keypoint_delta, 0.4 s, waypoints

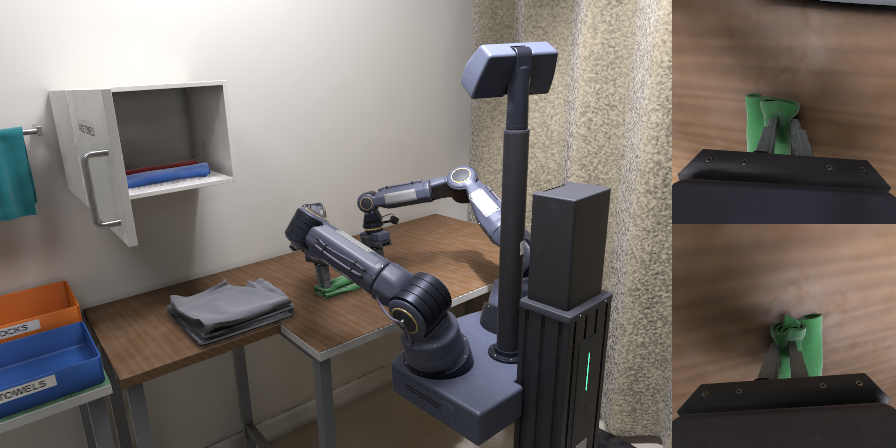R 112 640 1633, 11 98 -16, 54 -20 -82, 14. L -72 639 1506, 11 98 -16, -56 19 80, 20. Base. Camera 665, -2 28 96, 100 6 0

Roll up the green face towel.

R500503500503498497498500504 L499502500503500496497502503 B500500500
